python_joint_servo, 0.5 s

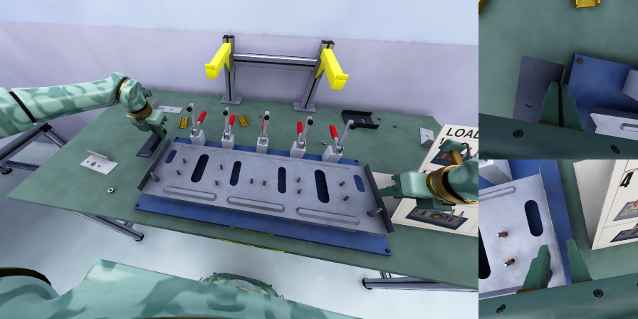R joints 81 84 -81 133 -139 86 27, 421 -353 121, 34 -1 -94, 0 -100 1, 24. L joints 97 59 -102 83 -114 77 2, 569 401 71, 18 -3 -98, -3 -100 3, 2. Torso joints 283. Base. Head 10 52. Camera 163 13 511, 61 11 -79, 17 -98 0
right.servo_j([1.418, 1.468, -1.405, 2.322, -2.418, 1.501, 0.480])
right.gripper.move(0.024)
left.servo_j([1.698, 1.031, -1.786, 1.452, -1.994, 1.350, 0.035])
left.gripper.move(0.002)
torso.move(0.283)
base.move(0.000, 0.000, 0.000)
head.move(0.175, 0.907)

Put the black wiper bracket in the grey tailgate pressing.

right.servo_j([1.417, 1.469, -1.405, 2.322, -2.418, 1.500, 0.480])
left.servo_j([1.874, 1.101, -1.727, 1.798, -2.020, 1.581, 0.204])
left.gripper.move(0.000)
